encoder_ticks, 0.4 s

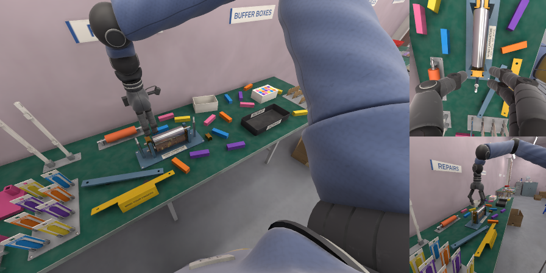R joints 121 19 -111 113 -69 20 -7, 670 13 945, 5 0 -100, -98 -18 -5, 44, tips 0 -34 177, 15 33 178, -15 33 178. Torso joints 551. Base. Camera 132 -32 1369, 66 -26 -71, -36 -93 0
3427,2269,780,3339,1264,2273,1963,44,0,-34,177,15,33,178,-15,33,178,551,0,0,2048

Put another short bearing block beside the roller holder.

3395,2249,772,3335,1284,2236,1985,45,0,-34,177,15,33,178,-15,32,178,552,0,0,2048
